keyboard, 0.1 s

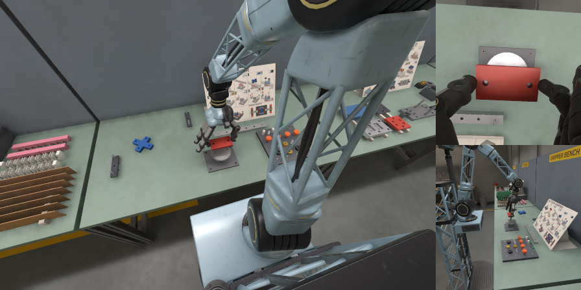R 12 600 463, 5 97 -24, -96 -1 -26, 93, tips 0 -60 175, 30 106 172, 0 56 178, -30 106 172. Base. Head -17 54. Camera 756, 0 81 59, 100 0 0

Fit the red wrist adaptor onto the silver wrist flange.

> f3 x15
